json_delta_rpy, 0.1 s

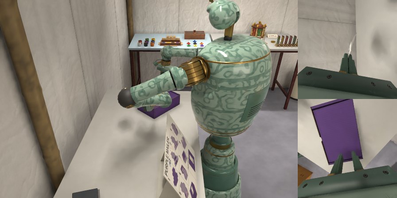R 548 -47 172, -2 17 -98, 100 9 0, 27. L 429 305 192, 84 44 -31, -35 1 -94, 0. Base. Camera -643 1020 982, 68 -53 -51, -63 -78 -3

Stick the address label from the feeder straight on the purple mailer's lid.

{"left": {"position": {"x": 5.9, "y": -22.5, "z": 1.8}, "rotation": {"roll": 0.0, "pitch": 0.2, "yaw": -1.9}}}
